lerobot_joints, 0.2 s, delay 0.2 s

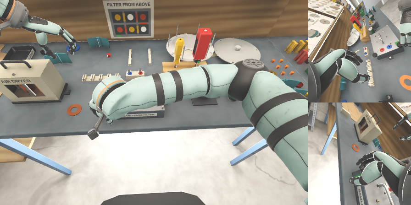R joints 87 19 -75 104 71 -84 86, 400 144 920, 0 0 -100, 70 71 0, 38, tips 13 13 105, 20 64 105, 5 63 105. L joints 79 73 -56 84 137 -82 -13, 562 263 1053, 0 0 -100, -45 89 0, 40, tips 13 -13 105, 20 -66 105, 5 -66 105. Torso joints 232. Base. Head -3 46. Camera 143 -2 1348, 59 -3 -81, -5 -100 1
{"right_j1.pos": 86.6, "right_j2.pos": 19.1, "right_j3.pos": -75.4, "right_j4.pos": 104.4, "right_j5.pos": 70.8, "right_j6.pos": -83.6, "right_j7.pos": 86.1, "right_grip.pos": 48, "right_thumb_x.pos": 12.8, "right_thumb_y.pos": 12.6, "right_thumb_z.pos": 104.6, "right_index_x.pos": 20.1, "right_index_y.pos": 64.5, "right_index_z.pos": 105.4, "right_middle_x.pos": 5.4, "right_middle_y.pos": 62.6, "right_middle_z.pos": 104.6, "left_j1.pos": 79.4, "left_j2.pos": 72.5, "left_j3.pos": -55.9, "left_j4.pos": 83.5, "left_j5.pos": 137.4, "left_j6.pos": -82.0, "left_j7.pos": -12.9, "left_grip.pos": 50, "left_thumb_x.pos": 13.2, "left_thumb_y.pos": -13.0, "left_thumb_z.pos": 104.7, "left_index_x.pos": 19.6, "left_index_y.pos": -65.7, "left_index_z.pos": 105.1, "left_middle_x.pos": 5.2, "left_middle_y.pos": -65.8, "left_middle_z.pos": 105.2, "t1.pos": 232.4, "forward.pos": 0.0, "left.pos": 0.0, "turn_left.pos": 0.0, "pan.pos": -2.8, "tilt.pos": 45.9}

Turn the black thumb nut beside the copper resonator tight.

{"right_j1.pos": 86.3, "right_j2.pos": 19.7, "right_j3.pos": -74.1, "right_j4.pos": 99.1, "right_j5.pos": 71.4, "right_j6.pos": -79.5, "right_j7.pos": 78.9, "right_grip.pos": 42, "right_thumb_x.pos": 12.8, "right_thumb_y.pos": 17.7, "right_thumb_z.pos": 103.6, "right_index_x.pos": 20.3, "right_index_y.pos": 62.0, "right_index_z.pos": 104.6, "right_middle_x.pos": 5.8, "right_middle_y.pos": 63.3, "right_middle_z.pos": 104.6, "left_j1.pos": 79.5, "left_j2.pos": 72.7, "left_j3.pos": -55.9, "left_j4.pos": 83.9, "left_j5.pos": 137.3, "left_j6.pos": -81.9, "left_j7.pos": -12.8, "left_grip.pos": 50, "left_thumb_x.pos": 13.4, "left_thumb_y.pos": -12.9, "left_thumb_z.pos": 104.6, "left_index_x.pos": 19.6, "left_index_y.pos": -65.9, "left_index_z.pos": 105.1, "left_middle_x.pos": 4.6, "left_middle_y.pos": -66.7, "left_middle_z.pos": 105.1, "t1.pos": 232.5, "forward.pos": 0.2, "left.pos": 0.0, "turn_left.pos": 0.0, "pan.pos": -2.7, "tilt.pos": 45.9}
